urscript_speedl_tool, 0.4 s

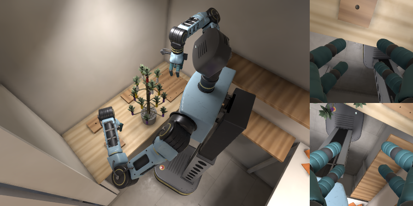R 128 696 689, 7 100 -3, 35 0 94, 51, tips 18 -33 131, 19 34 131, -19 33 131, -19 -33 132. L -233 956 425, 0 100 0, 50 0 87, 39, tips 19 28 131, 19 -28 131, -19 -28 131, -19 28 131. Base. Camera 1201, 1 83 56, 100 -1 0

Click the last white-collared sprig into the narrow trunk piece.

speedl(in_tool([-0.032, 0.037, -0.031, 0.00, -0.05, 0.01]), a=5) # right
rq_move(138) # right
set_thumb([0.000, 0.000, 0.000]) # right
set_index([0.000, 0.000, 0.000]) # right
set_middle([0.000, 0.000, 0.000]) # right
set_ring([0.000, 0.000, 0.000]) # right
speedl(in_tool([0.000, 0.001, 0.000, 0.00, 0.00, 0.00]), a=5) # left
rq_move(166) # left
set_thumb([0.000, 0.000, 0.000]) # left
set_index([0.000, 0.000, 0.000]) # left
set_middle([0.000, 0.000, 0.000]) # left
set_ring([0.000, 0.000, 0.000]) # left
set_base([0.000, 0.000, 0.000])
